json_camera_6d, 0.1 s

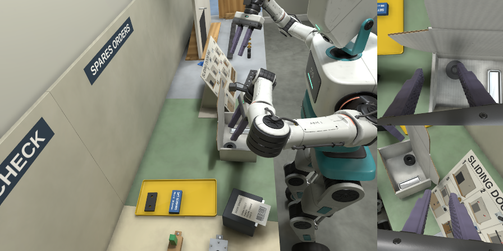R 220 -339 1131, -32 91 26, -71 -41 57, 34. L 179 23 994, -28 69 67, -1 -70 71, 62. Base. Camera 891, -14 -71 -69
{"right": {"position": [0.220, -0.339, 1.131], "rotation": [-0.623, 0.005, -0.782, -0.714, -0.412, 0.566], "gripper": 0.034}, "left": {"position": [0.179, 0.023, 0.994], "rotation": [-0.960, -0.190, -0.204, -0.013, -0.700, 0.714], "gripper": 0.062}, "base": [0.000, 0.000, 0.000]}

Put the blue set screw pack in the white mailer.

{"right": {"position": [0.220, -0.339, 1.131], "rotation": [-0.624, 0.006, -0.782, -0.714, -0.412, 0.566], "gripper": 0.034}, "left": {"position": [0.170, 0.030, 0.950], "rotation": [-0.947, -0.087, -0.308, -0.176, -0.664, 0.727], "gripper": 0.062}, "base": [0.000, 0.000, 0.000]}
